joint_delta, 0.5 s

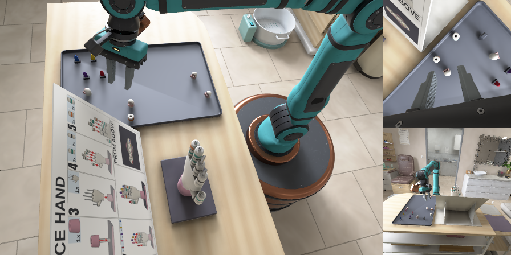R joints 8 4 92 13 77 114, 728 -49 146, 17 20 -96, 82 -58 2, 35. Camera 723 382 692, -23 -42 -88, -96 26 12

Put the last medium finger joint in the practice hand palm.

R489546509558409545500
